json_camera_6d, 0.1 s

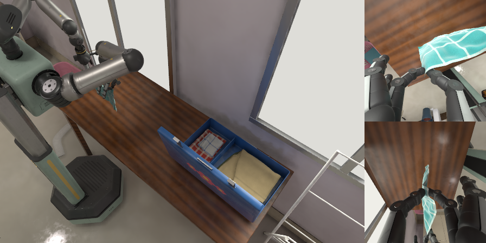R -424 -207 1628, -10 51 85, -63 63 -45, 0, tips 0 -8 146, 23 78 145, 0 8 148, -23 77 145. L -583 -313 1705, 4 62 78, 31 74 -60, 0, tips 0 10 144, 23 -80 144, 0 -7 145, -23 -80 144. Base. Camera 1452, 0 -60 -80
{"right": {"position": [-0.424, -0.207, 1.628], "rotation": [0.769, 0.584, -0.261, -0.632, 0.628, -0.455], "gripper": 0.000, "thumb": [0.000, -0.008, 0.146], "index": [0.023, 0.078, 0.145], "middle": [0.000, 0.008, 0.148], "ring": [-0.023, 0.077, 0.145]}, "left": {"position": [-0.583, -0.313, 1.705], "rotation": [0.950, -0.267, 0.164, 0.311, 0.736, -0.601], "gripper": 0.000, "thumb": [0.000, 0.010, 0.144], "index": [0.023, -0.080, 0.144], "middle": [0.000, -0.007, 0.145], "ring": [-0.023, -0.080, 0.144]}, "base": [0.000, 0.000, 0.000]}

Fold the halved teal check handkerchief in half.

{"right": {"position": [-0.430, -0.205, 1.622], "rotation": [0.763, 0.587, -0.272, -0.639, 0.617, -0.460], "gripper": 0.000, "thumb": [0.000, 0.008, 0.138], "index": [0.023, 0.078, 0.145], "middle": [0.000, -0.017, 0.135], "ring": [-0.023, 0.078, 0.145]}, "left": {"position": [-0.586, -0.315, 1.700], "rotation": [0.962, -0.235, 0.138, 0.269, 0.751, -0.603], "gripper": 0.001, "thumb": [0.000, 0.006, 0.142], "index": [0.023, -0.080, 0.144], "middle": [0.000, -0.002, 0.143], "ring": [-0.023, -0.079, 0.144]}, "base": [0.000, 0.000, 0.000]}
